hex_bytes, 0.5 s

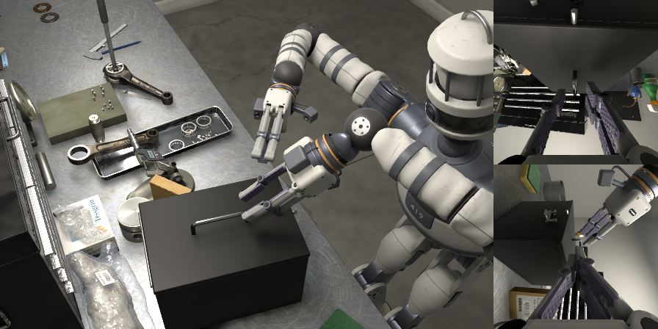R 32 723 681, -25 9 -96, -2 -100 -8, 0. L 10 696 536, -77 61 -17, 27 7 -96, 36. Camera 929, 0 74 67, 100 0 0

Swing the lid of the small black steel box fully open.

7DB7F37DC7F881A7E8FEF80F7D296F800800800C66
